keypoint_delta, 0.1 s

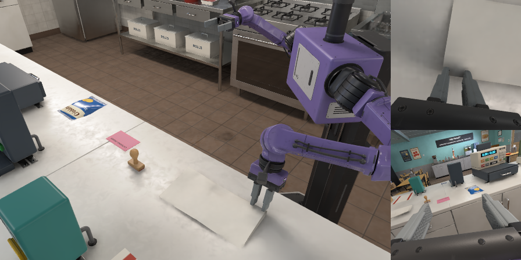R 78 408 1435, -81 7 -58, -58 3 82, 94. L 177 680 587, -16 97 -20, -78 0 63, 26. Camera 1595, -1 58 82, 100 2 0

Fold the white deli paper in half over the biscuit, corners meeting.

R500500500 L500516501501501500501501500
